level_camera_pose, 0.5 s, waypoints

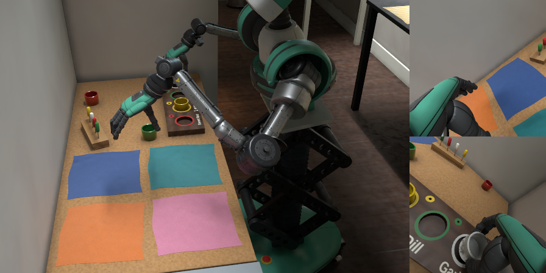R -135 891 1794, 0 100 -1, -97 -1 -23, 49, tips 15 13 124, 24 77 125, 6 78 125, -10 43 56, -22 42 51. L -207 736 1131, 0 100 0, 99 0 14, 96, tips 15 12 123, 21 -106 124, 4 -106 125, -12 -107 122, -28 -104 102. Base. Camera 1763, -1 56 83, 100 1 0
R466723699500600499403499477049t500500500i500500500m500500500r500500500l500500500 L448684533500600500599500514096t500500500i500500500m500500500r500500500l500500500 B500500500

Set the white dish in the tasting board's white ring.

R466725698500600499403500477034t500516498i499493499m500491498r500499500
